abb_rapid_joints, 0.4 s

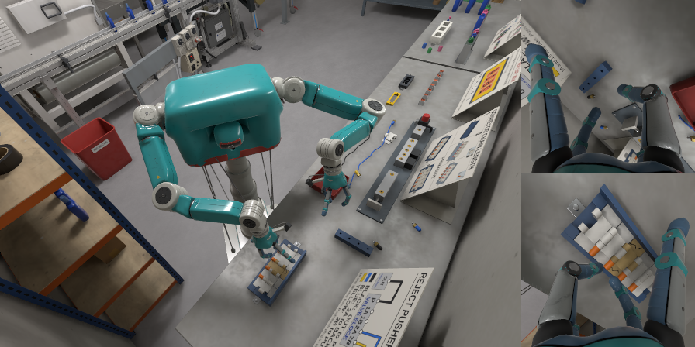R joints 69 9 -61 67 -123 78 -65, 515 51 71, 20 18 -96, 66 -75 0, 16, tips 0 -18 122, 92 0 112, 0 11 121, -92 0 112. L joints 34 67 -33 129 -125 90 -83, 425 324 143, 40 4 -91, -70 -63 -34, 38, tips 0 27 122, 93 0 111, 0 -24 122, -93 0 111. Torso joints 543. Camera 926 14 995, -64 7 -76, 22 97 -11
T_ROB_R: MoveAbsJ [68.7,8.7,-61.3,66.9,-122.9,78.3,-64.9], vmax, fine, tool0;
T_ROB_R: g_MoveTo 15.6;
T_ROB_R: Set_thumb [0.0,-18.2,121.7];
T_ROB_R: Set_index [92.5,0.0,111.8];
T_ROB_R: Set_middle [0.0,10.9,120.7];
T_ROB_R: Set_ring [-92.5,0.0,111.8];
T_ROB_L: MoveAbsJ [33.6,66.6,-33.4,129.2,-125.3,90.4,-82.8], vmax, fine, tool0;
T_ROB_L: g_MoveTo 37.5;
T_ROB_L: Set_thumb [0.0,26.7,122.5];
T_ROB_L: Set_index [93.2,0.0,111.2];
T_ROB_L: Set_middle [0.0,-24.2,122.1];
T_ROB_L: Set_ring [-93.2,0.0,111.2];
Set_torso [542.8];

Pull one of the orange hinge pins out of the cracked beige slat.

T_ROB_R: MoveAbsJ [68.7,8.8,-61.3,67.0,-122.9,78.3,-64.9], vmax, fine, tool0;
T_ROB_R: g_MoveTo 13.8;
T_ROB_R: Set_thumb [0.0,-14.9,121.5];
T_ROB_R: Set_index [96.0,0.0,108.2];
T_ROB_R: Set_middle [0.0,8.5,119.9];
T_ROB_R: Set_ring [-96.1,0.0,108.2];
T_ROB_L: MoveAbsJ [33.7,66.8,-33.2,129.3,-125.0,90.5,-82.9], vmax, fine, tool0;
T_ROB_L: g_MoveTo 44.4;
T_ROB_L: Set_thumb [0.0,28.9,123.3];
T_ROB_L: Set_index [95.2,0.0,109.2];
T_ROB_L: Set_middle [0.0,-29.7,123.5];
T_ROB_L: Set_ring [-95.2,0.0,109.2];
